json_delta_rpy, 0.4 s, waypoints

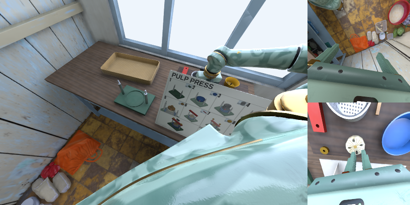R 361 -457 83, 0 -1 -100, -55 -83 1, 17. L 326 554 330, 0 0 -100, 0 100 0, 110. Base. Head -28 58. Camera 152 -32 557, 47 -25 -85, -47 -88 0

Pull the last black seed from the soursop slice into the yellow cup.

{"right": {"position": {"x": 1.1, "y": 12.0, "z": -8.2}, "rotation": {"roll": 0.5, "pitch": 0.1, "yaw": -1.7}}, "left": {"position": {"x": 0.1, "y": -0.3, "z": 0.1}}, "head": {"pan": 0.1, "tilt": 0.0}}
